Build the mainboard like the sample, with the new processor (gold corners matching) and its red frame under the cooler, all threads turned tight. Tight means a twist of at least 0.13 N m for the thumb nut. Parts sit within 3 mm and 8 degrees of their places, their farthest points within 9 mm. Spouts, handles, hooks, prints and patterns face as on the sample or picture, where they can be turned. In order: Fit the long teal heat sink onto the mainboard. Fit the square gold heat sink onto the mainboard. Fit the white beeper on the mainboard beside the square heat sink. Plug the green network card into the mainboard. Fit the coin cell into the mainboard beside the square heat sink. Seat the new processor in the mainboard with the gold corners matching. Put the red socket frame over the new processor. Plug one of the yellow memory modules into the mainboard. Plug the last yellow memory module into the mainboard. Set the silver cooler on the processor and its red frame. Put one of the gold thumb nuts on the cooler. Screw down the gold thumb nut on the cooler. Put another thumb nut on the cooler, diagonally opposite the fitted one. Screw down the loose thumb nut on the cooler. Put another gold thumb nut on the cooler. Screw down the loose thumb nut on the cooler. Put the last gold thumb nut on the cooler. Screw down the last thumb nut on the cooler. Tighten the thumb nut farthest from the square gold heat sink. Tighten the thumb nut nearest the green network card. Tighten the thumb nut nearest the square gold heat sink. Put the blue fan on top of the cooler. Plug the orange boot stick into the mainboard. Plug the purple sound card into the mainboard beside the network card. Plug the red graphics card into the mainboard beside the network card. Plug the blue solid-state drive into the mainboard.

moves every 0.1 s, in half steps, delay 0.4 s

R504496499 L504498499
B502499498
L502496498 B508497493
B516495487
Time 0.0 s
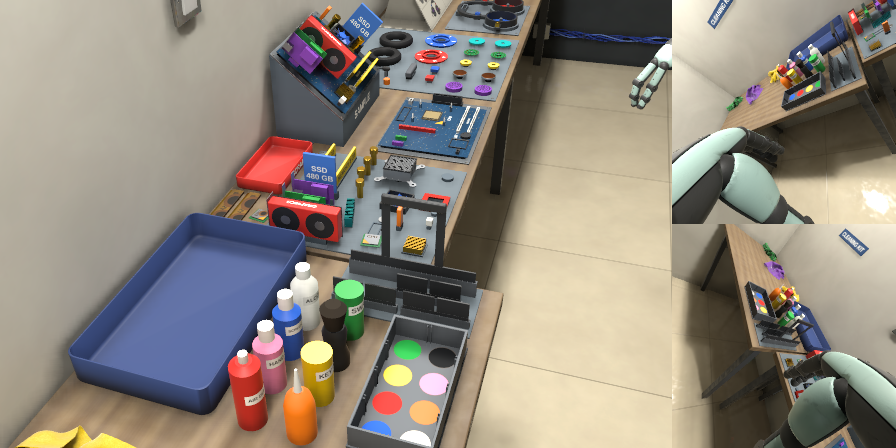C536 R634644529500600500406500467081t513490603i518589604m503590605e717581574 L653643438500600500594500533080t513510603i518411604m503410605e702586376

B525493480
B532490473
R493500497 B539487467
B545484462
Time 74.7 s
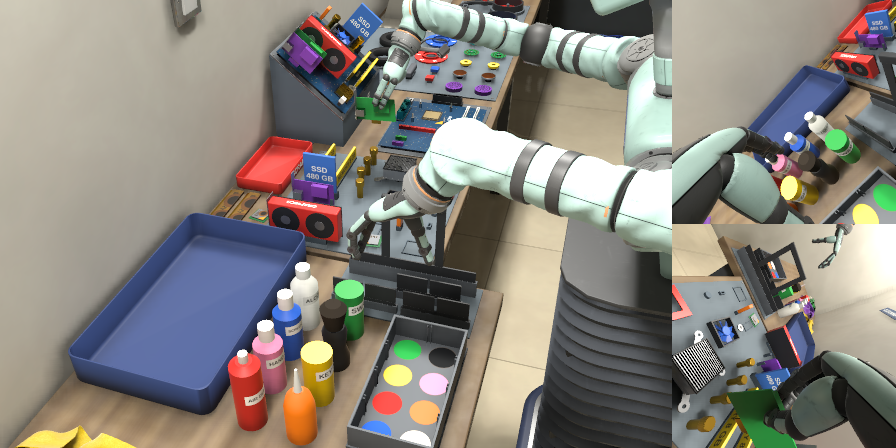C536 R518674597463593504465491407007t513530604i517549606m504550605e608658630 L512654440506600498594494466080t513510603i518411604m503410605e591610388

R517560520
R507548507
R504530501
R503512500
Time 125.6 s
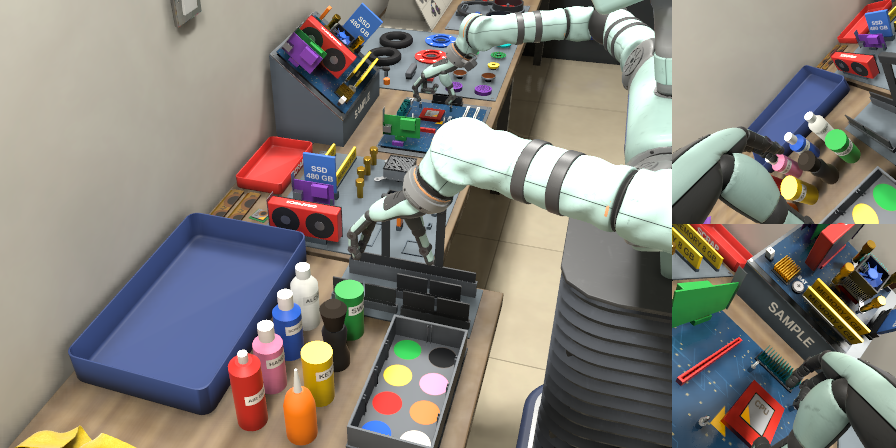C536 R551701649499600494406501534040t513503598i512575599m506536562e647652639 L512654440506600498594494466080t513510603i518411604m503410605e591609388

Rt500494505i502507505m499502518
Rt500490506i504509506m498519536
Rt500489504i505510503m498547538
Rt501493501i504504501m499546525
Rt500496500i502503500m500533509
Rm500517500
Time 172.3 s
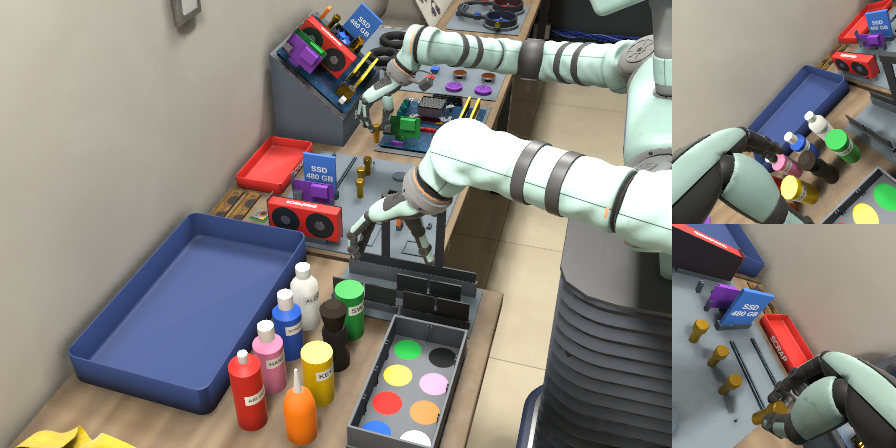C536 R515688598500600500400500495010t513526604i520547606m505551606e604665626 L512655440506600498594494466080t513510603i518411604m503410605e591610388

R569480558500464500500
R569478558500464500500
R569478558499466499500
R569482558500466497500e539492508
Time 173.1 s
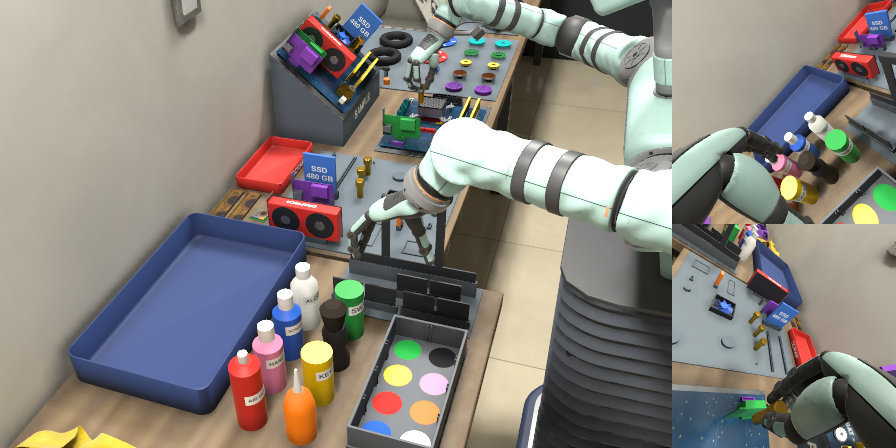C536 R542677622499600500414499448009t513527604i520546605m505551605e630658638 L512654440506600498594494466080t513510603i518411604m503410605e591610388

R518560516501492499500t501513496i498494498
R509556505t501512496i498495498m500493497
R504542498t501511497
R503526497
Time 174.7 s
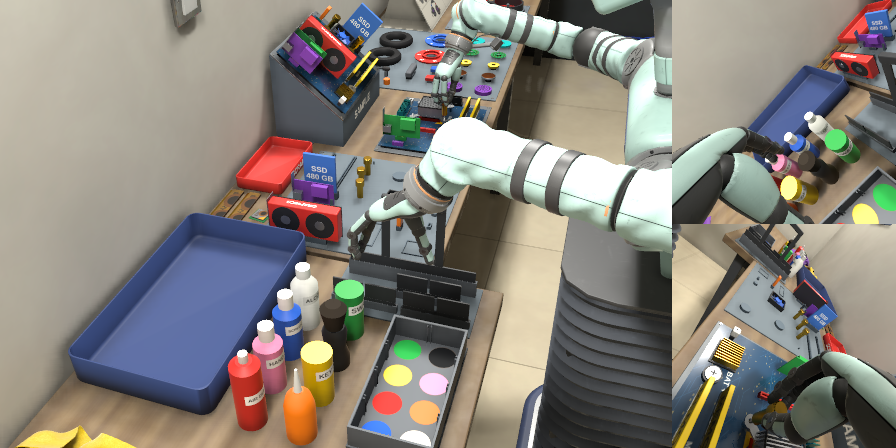C536 R557693635500600500430500428010t513527605i520546605m505551605e640665637 L512654440506600498594494466080t513510603i518411604m503410605e591609388

R503506500
R503504500
R501502499
R501498499t500513496
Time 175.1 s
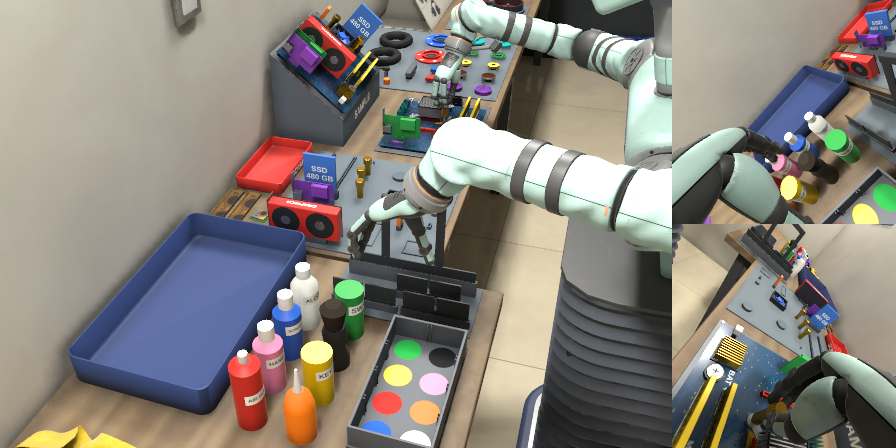C536 R556695634500600500431500428010t513527604i520546605m505551605e640666637 L512654440506600498594494466080t513510603i518411604m503410605e591609388

Rt500514496i498494498m500492497
Rt500513496i499495498m500493497
R500498500500508500500
R500498500500546500500t500515495i499494498m500492497
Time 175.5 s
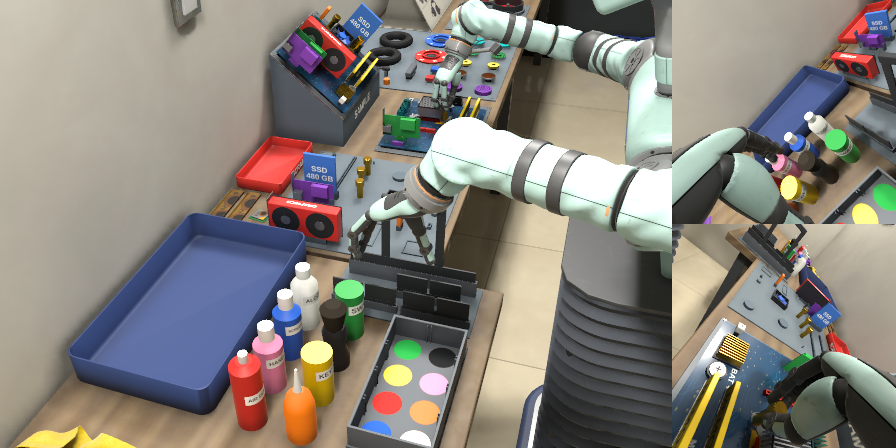C536 R557696634500600500431500428010t513527604i520547605m505551605e640667637 L513654440506600498594494466080t513510603i518411604m503410605e591609388

R499498499500586500500t500517494i498493497m500491496e555492504
R499498499500604500500
R500498500499608501500e543466506
R500498500500606503500i498494498
R500498500500606500500e490478505
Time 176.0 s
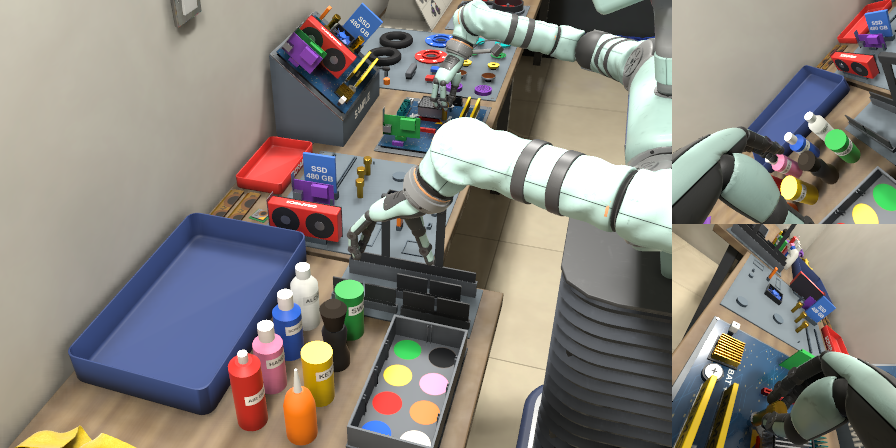C536 R556696634500600500421500439009t513527604i520546605m505551605e643667637 L512654440506600498594494466080t513510603i518411604m503410605e590609388

R500498500500608500500
R499498501499610501500
R501498501499608501500
R503498503500608500500
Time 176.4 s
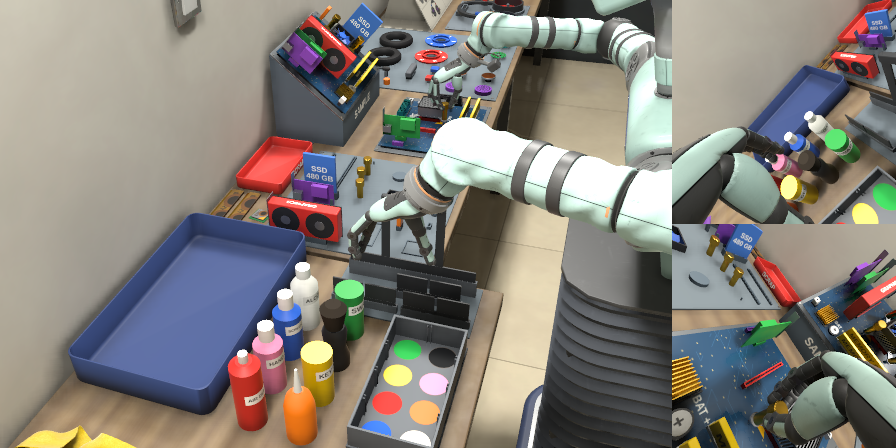C536 R556696634501600500401500514009t512527604i520546605m505551605e652660638 L512654440506600498594494466080t513510603i518411604m503410605e590610388

R503498503501608499500
R501498499501600499500t502512497i499494498m500492497e410456490
R501498499500570500500t500504499i500498499m500497499e433424491
R502500494500540500500t500499500i500501500m500500499e454404492
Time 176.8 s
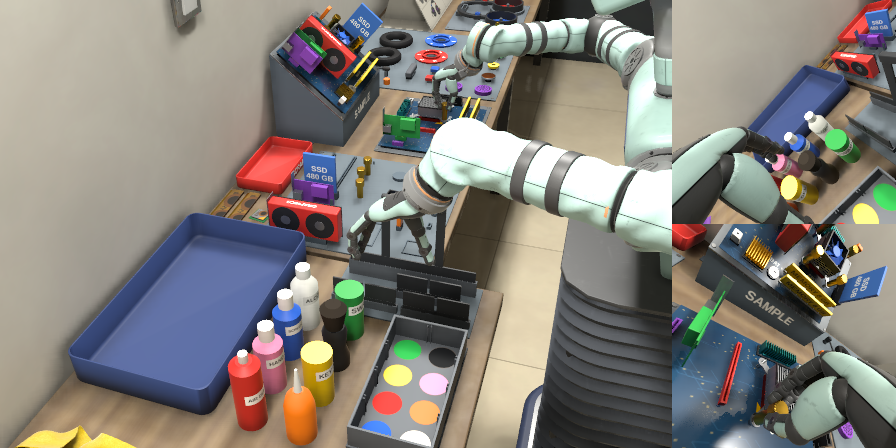C536 R556696634500600499442501582009t511528604i520547605m505552606e641659639 L512654440506600498594494466080t513510603i518411604m503410605e591610388

R502500494499526499500t500499500i500502500m500501500e462386485
R504502496496524499500t500497500i499502500m500501500e457382473
R504498498497524500500t500496500i499501500m500501500e455388460 Le494500500
R504496501499524501500t501494500i500505499m500503499e452402452
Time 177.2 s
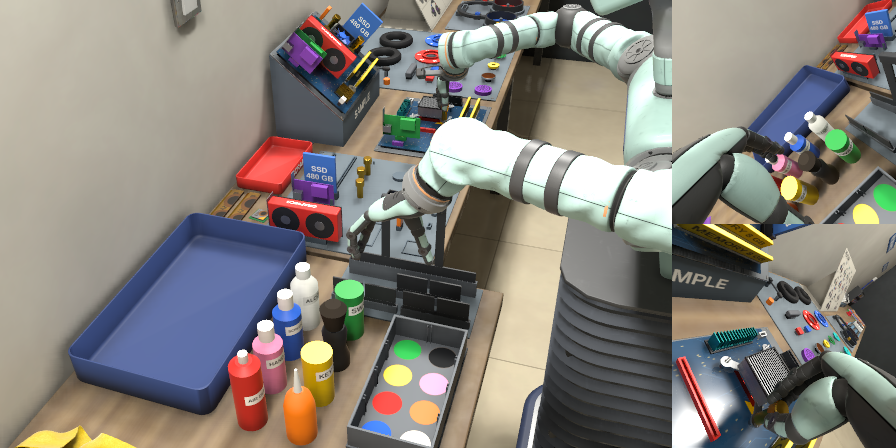C536 R555696635500600501508499600010t511527604i520547605m505552606e624649637 L512654440506600498594494466080t513510603i518411604m503410605e591609388

R504494501499524501500t501496500i499508499m500503499e455422452
R504492501500524500500i499508499m500502499e458442454
R503496503500522500500i500504500m500499500e458460457
R501498501500492500500t501500500i500500501m500499500
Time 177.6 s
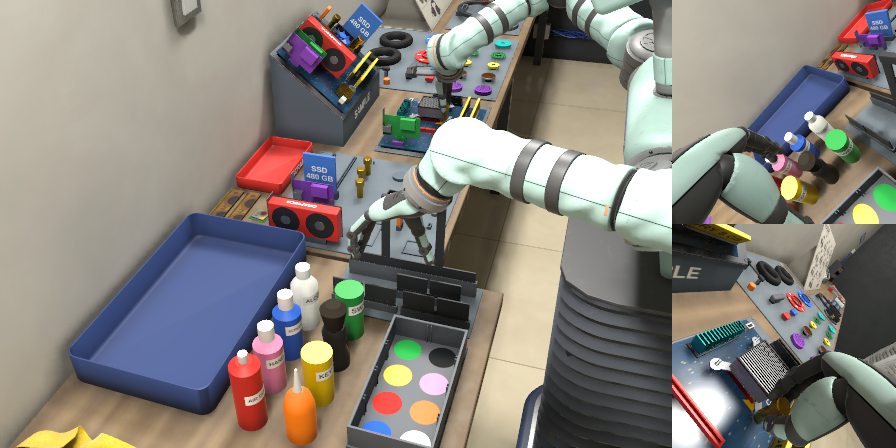C536 R555697634501600500527500596016t511525604i520551606m505556606e615625632 L512654440506600498594494466080t513510603i518411604m503410605e591609388

R500498500499440499500i500499500e546522535
R503496500500404500500i500499500
R504496501500394503500
R504498498499392501500
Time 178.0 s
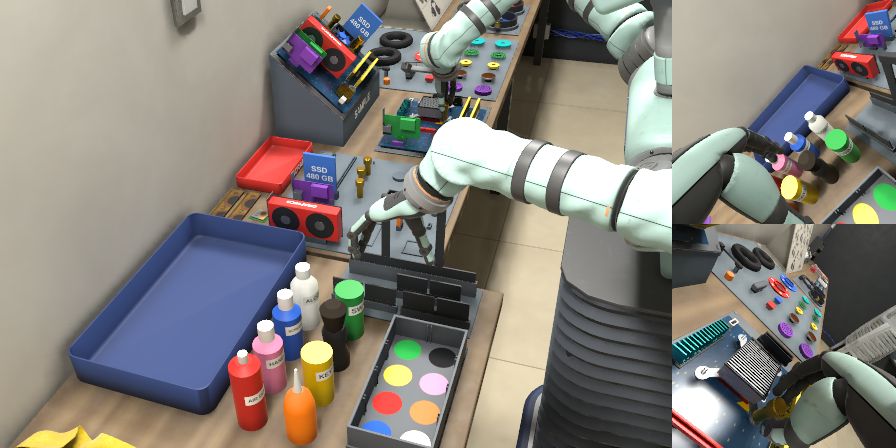C536 R556697635500600500543500590024t512522604i520559605m505558605e607611622 L512654440506600498594494466080t513510603i518411604m503410605e591609388

R503496497500392500500
R501496499500390500500
R501498499499390501500
R504498498499398501500
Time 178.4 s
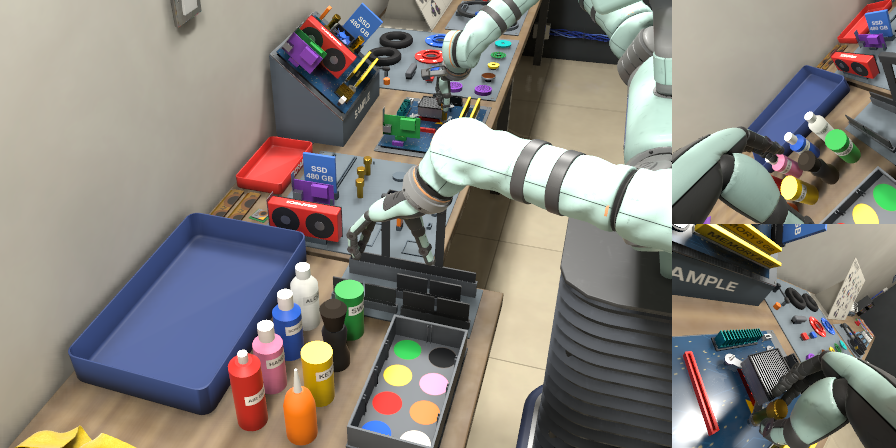C536 R556697635500600500485500599023t513522604i520557605m505558605e622615631 L512654440506600498594494466080t513510603i518411604m503410605e591609388

R506496500500410503500
R503496503500420503500i500499500m500499500
R500496503499424501500t500504500i500495500m500495500
R501494501499424501500e495520506
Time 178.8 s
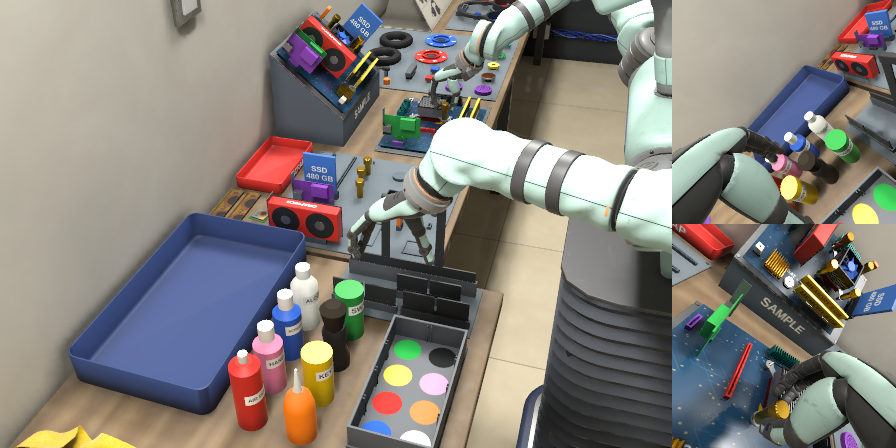C536 R556697634502600500418501557024t513522604i520558605m505557605e641620636 L512654440506600498594494466080t513510603i518411604m503410605e591609388

R503496500499420501500i500495500m500495500
R503498500499410501500t500503500i500495500m500495500
R501496499499408501500t500503500i500495500m500499500
R501496496499474501500t500498500i500495500m500501500
